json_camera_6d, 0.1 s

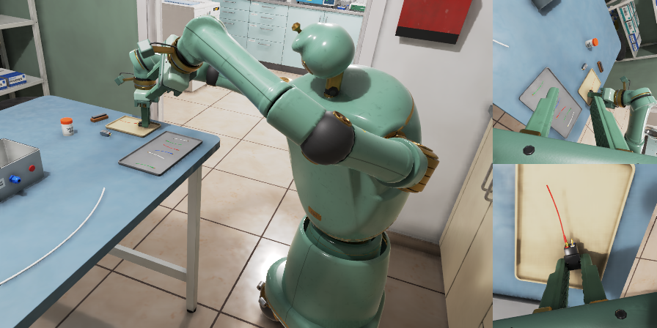R -336 -140 1289, -9 88 47, -4 -48 88, 16. L -210 -176 860, -65 28 71, -1 -93 36, 40. Camera 548, 9 -87 -48
{"right": {"position": [-0.336, -0.140, 1.289], "rotation": [-0.995, -0.062, -0.081, -0.042, -0.480, 0.876], "gripper": 0.016}, "left": {"position": [-0.210, -0.176, 0.860], "rotation": [-0.762, -0.221, -0.609, -0.013, -0.935, 0.356], "gripper": 0.040}}

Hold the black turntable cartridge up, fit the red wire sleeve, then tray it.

{"right": {"position": [-0.337, -0.138, 1.290], "rotation": [-0.995, -0.062, -0.081, -0.042, -0.480, 0.876], "gripper": 0.000}, "left": {"position": [-0.210, -0.176, 0.861], "rotation": [-0.762, -0.221, -0.609, -0.013, -0.935, 0.356], "gripper": 0.040}}
